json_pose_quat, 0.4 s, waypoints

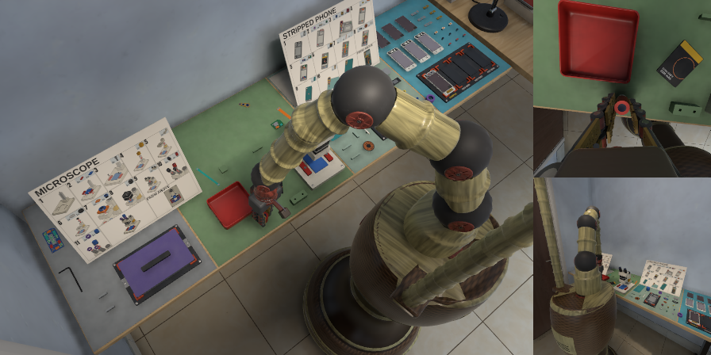R 443 231 847, 0 0 -100, -2 -100 0, 26. Base. Camera 119 619 2092, 29 -35 -89, -73 -68 3
{"arm": {"position": [0.443, 0.231, 0.847], "rotation": [0.001, 1.000, -0.011, 0.002], "gripper": 0.026}, "base": [0.000, 0.000, 0.000]}

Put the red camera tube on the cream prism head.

{"arm": {"position": [0.446, 0.204, 0.990], "rotation": [0.000, 0.995, -0.096, 0.001], "gripper": 0.001}}
